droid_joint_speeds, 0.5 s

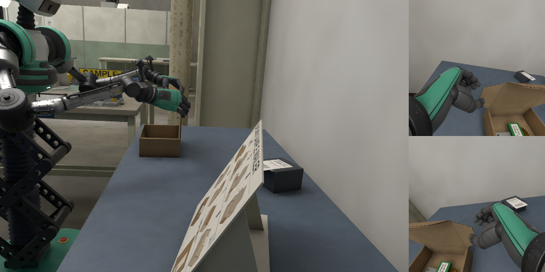R joints 38 50 -26 97 73 -38 44, 620 -194 1018, 25 77 -58, 97 -19 16, 30, tips 15 24 124, 21 69 125, 4 69 125, -12 70 121, -27 72 109. L joints 32 46 -18 99 68 -43 43, 613 202 1014, 26 -76 -60, -97 -21 -15, 30, tips 15 -24 124, 21 -69 126, 4 -69 126, -12 -70 122, -27 -72 109. Torso joints 269. Base. Camera 607 -1385 1232, 10 96 -26, 99 -8 6

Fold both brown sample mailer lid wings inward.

[0.00, -0.01, 0.00, -0.01, 0.00, 0.02, 0.00, 0.69, 0.000, 0.000, 0.000, 0.000, 0.000, 0.000, 0.000, 0.000, 0.000, 0.000, 0.000, 0.000, 0.000, 0.000, 0.000, 0.01, -0.02, 0.00, -0.01, 0.00, 0.01, 0.01, 0.69, 0.000, 0.000, 0.000, 0.000, 0.000, 0.000, 0.000, 0.000, 0.000, 0.000, 0.000, 0.000, 0.000, 0.000, 0.000, 0.000, 0.000, 0.000, 0.000]
